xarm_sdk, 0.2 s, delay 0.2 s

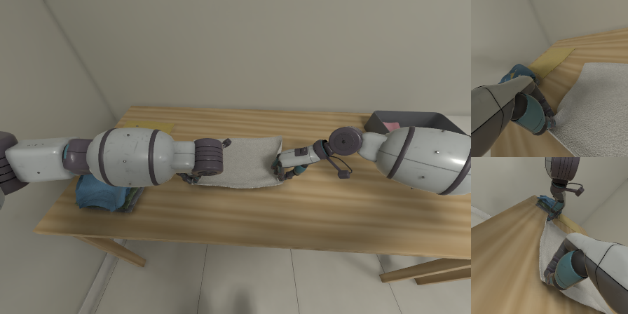R 603 -183 832, 5 11 -99, 22 97 12, 0, tips 16 49 153, 26 59 153, 5 68 155. L 601 163 831, 6 0 -100, -48 -88 -3, 0, tips 21 -46 153, 25 -66 155, 6 -62 155. Base. Head 0 49. Camera 212 0 1394, 66 0 -75, 0 -100 0
right.set_servo_cartesian([603.2, -182.6, 832.1, 173.3, 1.5, 167.3])
right.set_gripper_position(0)
right.move_thumb(16.4, 48.9, 153.3)
right.move_index(26.3, 58.7, 153.3)
right.move_middle(5.4, 67.6, 155.2)
left.set_servo_cartesian([601.2, 163.3, 831.1, -178.3, -2.9, -28.8])
left.set_gripper_position(0)
left.move_thumb(21.4, -46.1, 153.4)
left.move_index(25.2, -65.7, 154.8)
left.move_middle(6.1, -61.8, 154.8)
base.move(0.0, 0.0, 0.0)
head.move(-0.1, 48.7)

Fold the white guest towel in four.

right.set_servo_cartesian([587.5, -183.2, 819.8, 173.5, 0.4, 168.4])
right.move_thumb(24.5, 79.4, 141.1)
right.move_index(28.9, 43.7, 146.5)
right.move_middle(7.0, 56.1, 149.8)
left.set_servo_cartesian([585.1, 163.4, 818.6, -179.0, -1.8, -26.7])
left.move_thumb(24.5, -76.5, 141.0)
left.move_index(28.7, -45.9, 145.8)
left.move_middle(7.1, -52.1, 149.5)
base.move(0.0, -0.1, 0.0)
